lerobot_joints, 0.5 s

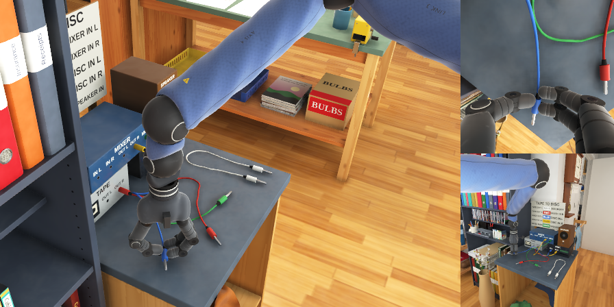R joints 100 24 -124 95 -58 7 -61, 792 -113 22, 0 2 -100, -76 -65 -1, 3, tips 0 -14 158, 15 11 160, -15 12 160. Torso joints 722. Base. Camera 370 527 873, 32 -74 -60, -89 -44 7
{"j1.pos": 99.9, "j2.pos": 23.9, "j3.pos": -124.5, "j4.pos": 94.7, "j5.pos": -58.2, "j6.pos": 6.8, "j7.pos": -60.9, "grip.pos": 2, "thumb_x.pos": 0.0, "thumb_y.pos": -14.4, "thumb_z.pos": 158.0, "index_x.pos": 15.2, "index_y.pos": 10.5, "index_z.pos": 159.5, "middle_x.pos": -15.2, "middle_y.pos": 12.3, "middle_z.pos": 160.0, "t1.pos": 721.6, "forward.pos": 0.0, "left.pos": 0.0, "turn_left.pos": 0.0}

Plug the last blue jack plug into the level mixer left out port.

{"j1.pos": 100.8, "j2.pos": 30.9, "j3.pos": -121.2, "j4.pos": 101.8, "j5.pos": -56.4, "j6.pos": -6.3, "j7.pos": -38.4, "grip.pos": 0, "thumb_x.pos": 0.0, "thumb_y.pos": -0.9, "thumb_z.pos": 149.0, "index_x.pos": 15.2, "index_y.pos": -0.2, "index_z.pos": 152.9, "middle_x.pos": -15.2, "middle_y.pos": 0.3, "middle_z.pos": 152.6, "t1.pos": 721.9, "forward.pos": 0.0, "left.pos": 0.0, "turn_left.pos": 0.0}
